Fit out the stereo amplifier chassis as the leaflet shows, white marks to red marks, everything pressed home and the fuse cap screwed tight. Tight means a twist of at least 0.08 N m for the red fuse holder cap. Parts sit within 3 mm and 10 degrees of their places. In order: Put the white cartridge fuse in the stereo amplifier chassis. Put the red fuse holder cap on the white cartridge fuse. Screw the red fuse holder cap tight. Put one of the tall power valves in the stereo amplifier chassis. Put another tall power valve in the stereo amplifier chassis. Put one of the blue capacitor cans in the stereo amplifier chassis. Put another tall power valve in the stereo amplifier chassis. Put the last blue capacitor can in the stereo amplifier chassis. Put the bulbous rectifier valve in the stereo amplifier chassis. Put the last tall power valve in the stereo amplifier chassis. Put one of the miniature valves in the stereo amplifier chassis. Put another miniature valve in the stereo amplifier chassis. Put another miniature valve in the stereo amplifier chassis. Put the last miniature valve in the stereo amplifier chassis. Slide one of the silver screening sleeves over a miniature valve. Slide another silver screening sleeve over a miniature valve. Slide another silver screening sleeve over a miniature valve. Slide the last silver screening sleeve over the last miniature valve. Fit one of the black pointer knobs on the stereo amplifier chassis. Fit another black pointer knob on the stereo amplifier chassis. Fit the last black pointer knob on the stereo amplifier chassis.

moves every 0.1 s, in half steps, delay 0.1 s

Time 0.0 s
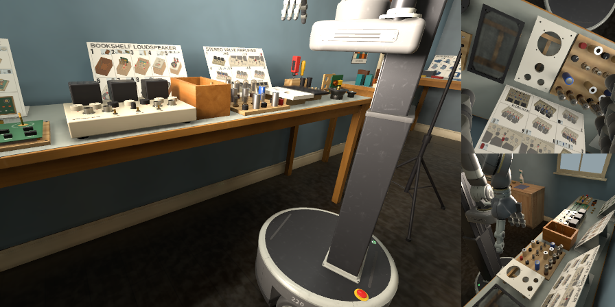C524 R580465587500600500441500419152t500408676i530590678m500590678r470590678e611362499

hold
B500500502
B500500508
B500500517
B500500526
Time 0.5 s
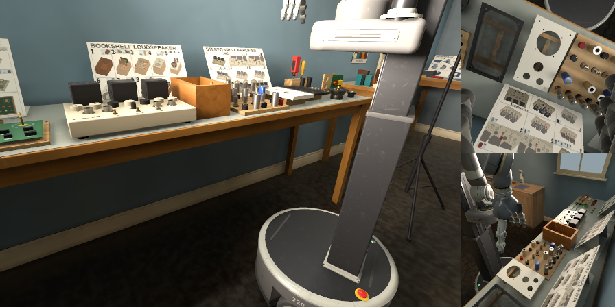C524 R579465586500600500443500418152t500408676i530590678m500590678r470590678e610362499

R497500499 B500500534
B500500541
B500500549
B500500555
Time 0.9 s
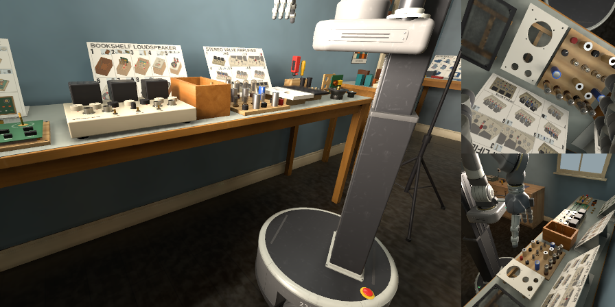C524 R565465581500600500452500412152t500408676i530590678m500590678r470590678e607362498

B500500561
B500500566
R497500499 B500500571
B500500575
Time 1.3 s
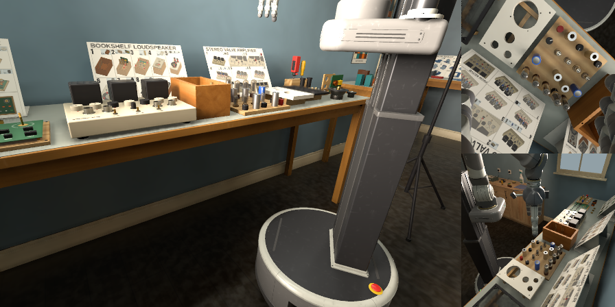C524 R543465569500600500470500405152t500408676i530590678m500590678r470590678e600362496

B500500578
B500500580
B500500581
B500500582
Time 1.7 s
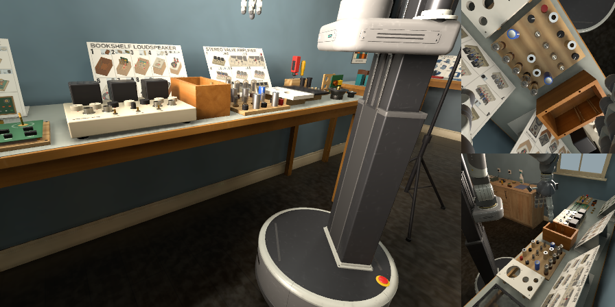C524 R519465549500600500494500400152t500408676i530590678m500590678r470590678e593362491

B500500581
B500500579
B500500577
B500500574
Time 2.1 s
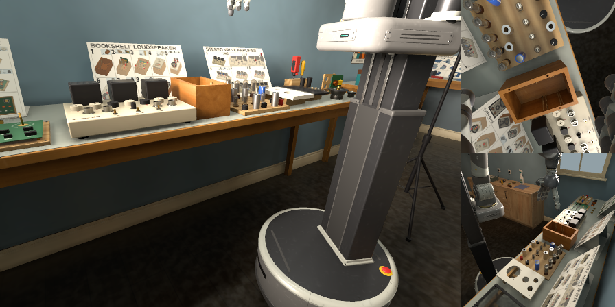C524 R501465522500600500518500402152t500408676i530590678m500590678r470590678e586362485

B500500571
B500500565
B500500560
R501498502 B500500553
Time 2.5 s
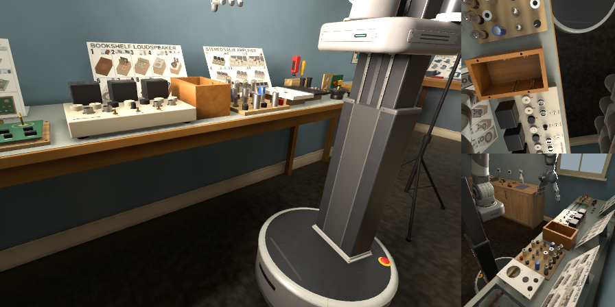C524 R491465497500600500538500408152t500408676i530590678m500590678r470590678e582362478

B500500547
R501500502 B500500539
B500500532
B500500524
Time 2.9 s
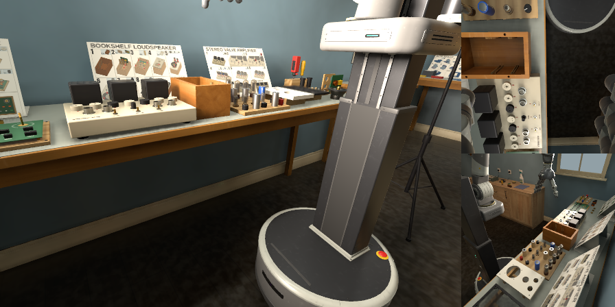C524 R488465480500600500550500414152t500408676i530590678m500590678r470590678e580362473

R501500502 B500500515
B500500507
B504500501
B513500499
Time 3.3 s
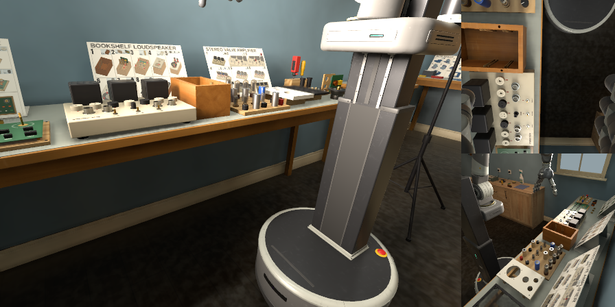C524 R487465475500600500554500416152t500408676i530590678m500590678r470590678e580362471

B525500499
B535500499
B544500499
B552500499
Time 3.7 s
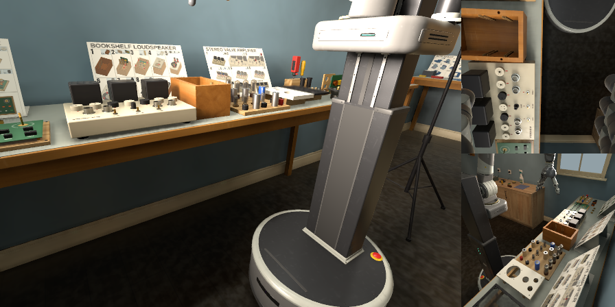C524 R477465469500600500554500416152t500408676i530590678m500590678r470590678e572362466

B558500500
B563500500
B566500499
B566500499
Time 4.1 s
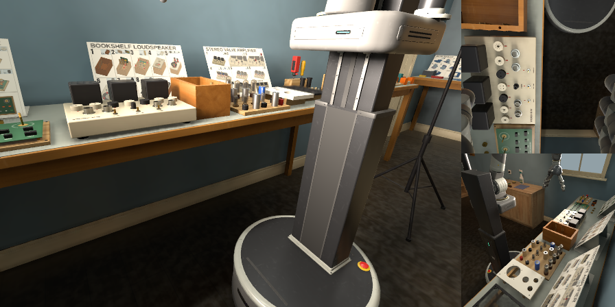C524 R455465455500600500554500416152t500408676i530590678m500590678r470590678e551362452

B564500499
B561500499
B556500499
B549500500
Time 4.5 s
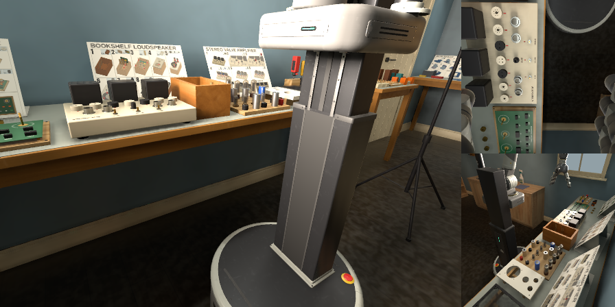C524 R431465440500600500553500415152t500408676i530590678m500590678r470590678e527362437

B541500500
B531500500
B520500500
R503498503 B509500500
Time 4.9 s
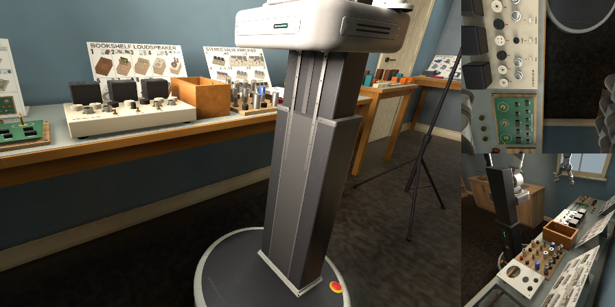C524 R417465431500600500553500415152t500408676i530590678m500590678r470590678e511362428

B502500497
B500500490
B500500482
B500500474
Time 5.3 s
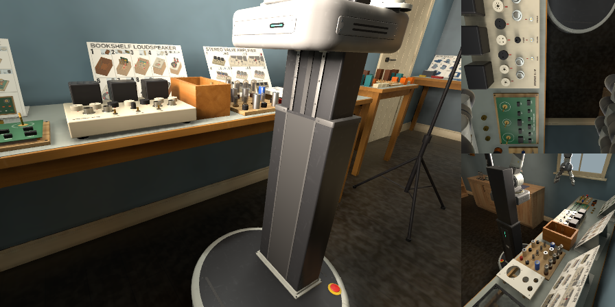C524 R417465433500600500552500415152t500408676i530590678m500590678r470590678e509362427

R501500502 B499500466
B499500459
B500500452
B500500445
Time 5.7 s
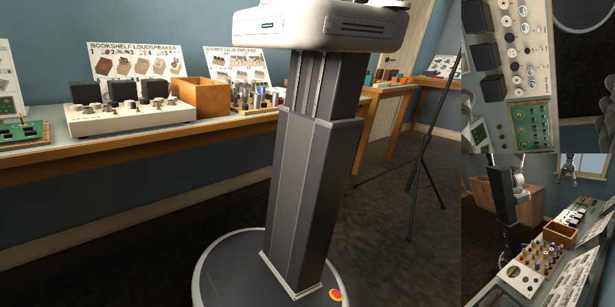C524 R420465448500600500542500409152t500408676i530590678m500590678r470590678e511362430

B500500439
R501500502 B500500435
B500500430
B500500426
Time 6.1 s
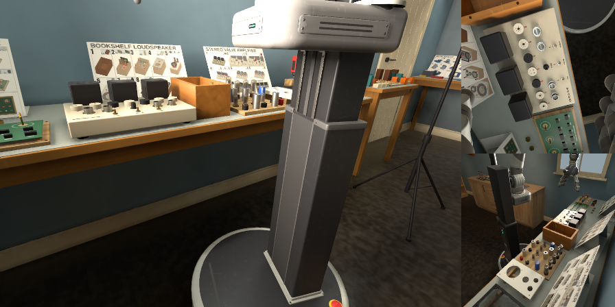C524 R428465471500600500524500403152t500408676i530590678m500590678r470590678e514362436

B500500423
B500500421
R503500501 B500500419
B500500417
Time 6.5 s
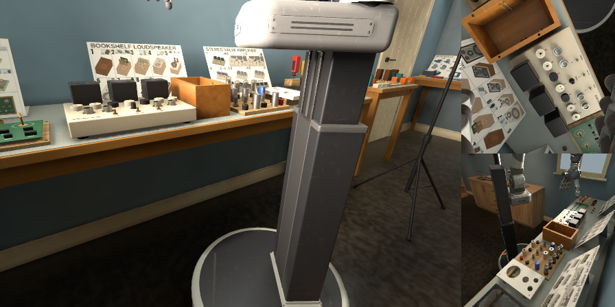C524 R444465498500600500500500400152t500408676i530590678m500590678r470590678e519362443

B500500418
B500500419
B500500421
B500500424
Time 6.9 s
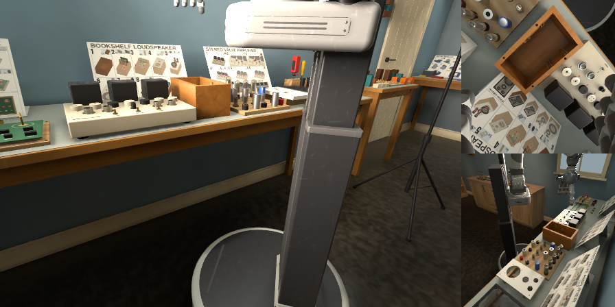C524 R467465521500600500475500403152t500408676i530590678m500590678r470590678e526362449

B500500427
B500500431
B500500435
R497500499 B500500440
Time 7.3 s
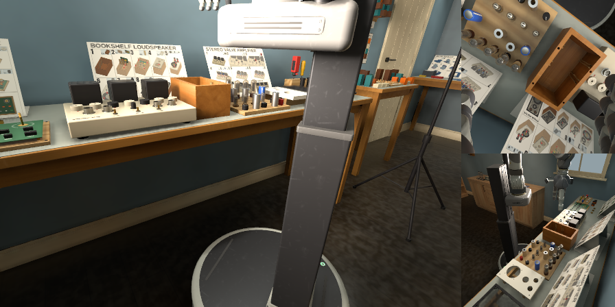C524 R491465535500600500455500411152t500408676i530590678m500590678r470590678e534362453

B500500447
B500500454
B500500461
B500500468
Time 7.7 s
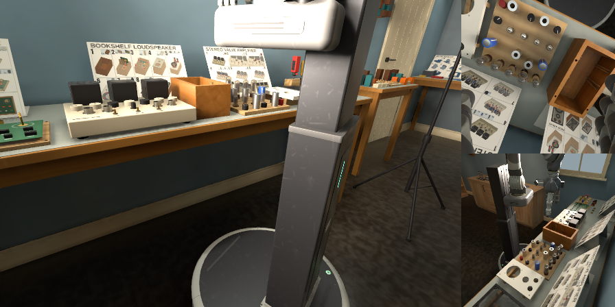C524 R510465542500600500441500419152t500408676i530590678m500590678r470590678e540362454

B500500476
R497498499 B500500484
B500500492
hold
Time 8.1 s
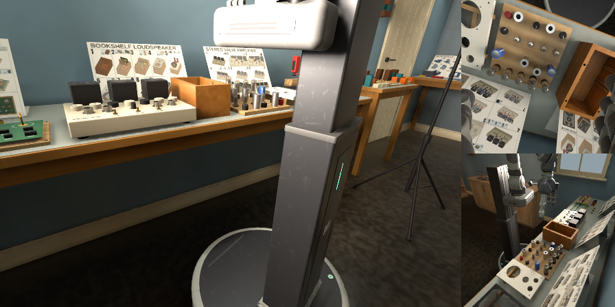C524 R518465544500600500436500423152t500408676i530590678m500590678r470590678e542362454

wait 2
Ri500503499r500503499
Ri500513494r500513494
Ri500520490r500520490
Ri500528482r500528482
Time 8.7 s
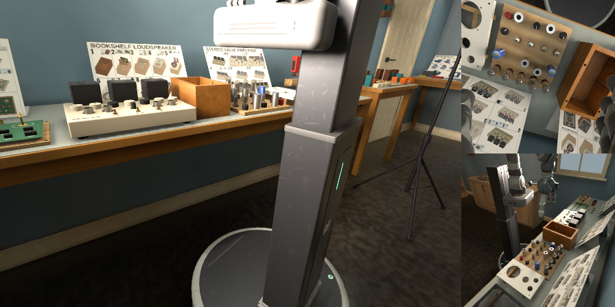C524 R518465544500600500436500423152t500408676i530592678m500590678r470592678e542362454

Ri500522485r500522485
Ri500515489r500515489
Ri500508494r500508494
hold
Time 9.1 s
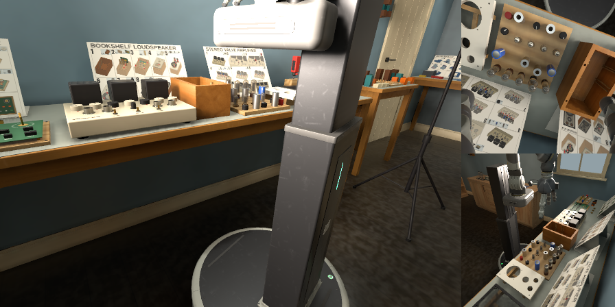C524 R518465544500600500436500423152t500407676i530622660m500590678r470622660e542362454

Rt500501500m500499500
R503506501500512500500t500509500m500491500
R503518503500528500500t500512500m500488500
R501530504500546500500t500511500m500489500
